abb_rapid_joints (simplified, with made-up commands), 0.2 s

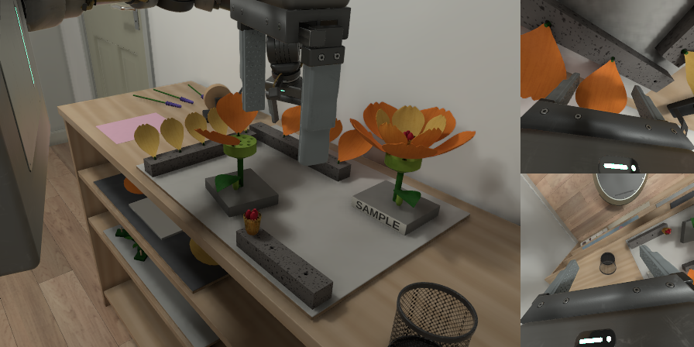R joints 142 37 -102 138 -70 42 -166, 343 -217 1243, 0 0 -100, 0 100 0, 110. L joints 94 34 -115 61 -64 1 151, 675 426 961, 21 13 -97, -53 85 0, 94. Torso joints 811. Base. Camera 201 -524 1371, 33 82 -47, 93 -37 1
T_ROB_R: MoveAbsJ [142.0,36.6,-102.0,137.9,-70.4,41.9,-165.6], v10, fine, tool0;
T_ROB_R: g_MoveTo 110.0;
T_ROB_L: MoveAbsJ [93.7,34.4,-115.0,61.3,-64.0,1.0,151.4], v10, fine, tool0;
T_ROB_L: g_MoveTo 93.9;
Set_torso [810.7];
Set_base [0.0,0.0,0.0];

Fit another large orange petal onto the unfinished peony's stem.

T_ROB_L: MoveAbsJ [93.8,32.6,-115.6,55.9,-64.2,3.5,148.4], v150, fine, tool0;
